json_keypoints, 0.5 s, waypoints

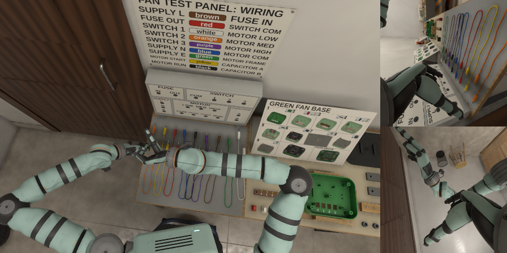R 436 193 378, 56 80 21, -64 58 -51, 60, tips 13 -11 103, 13 87 104, 5 37 62. L 492 235 152, 64 0 -77, 0 100 0, 60, tips 13 11 103, 13 -88 104, 5 -37 62. Base. Camera 223 -11 1146, 35 5 -93, 14 -99 0
{"right": {"points": [369.5, 97.1, 352.7, 461.8, 170.3, 398.9, 410.8, 216.6, 357.7], "thumb": [12.7, -10.6, 103.2], "index": [12.8, 87.5, 104.4], "middle": [5.4, 37.0, 62.4]}, "left": {"points": [415.5, 234.6, 244.1, 492.2, 274.7, 151.8, 492.2, 194.4, 151.8], "thumb": [12.7, 10.6, 103.2], "index": [13.1, -87.6, 104.3], "middle": [5.2, -36.9, 62.3]}, "base": [0.0, 0.0, 0.000]}

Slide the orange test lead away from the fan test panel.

{"right": {"points": [407.9, 88.4, 279.7, 514.7, 76.0, 213.0, 494.3, 153.3, 213.9], "thumb": [12.6, -10.3, 103.3], "index": [13.7, 89.0, 104.3], "middle": [5.4, 37.0, 62.3]}, "left": {"points": [415.3, 234.6, 244.1, 492.1, 274.4, 151.8, 492.0, 194.4, 151.8], "thumb": [12.7, 10.3, 103.3], "index": [13.7, -89.0, 104.2], "middle": [5.2, -36.9, 62.2]}, "base": [-0.1, 0.1, 0.000]}
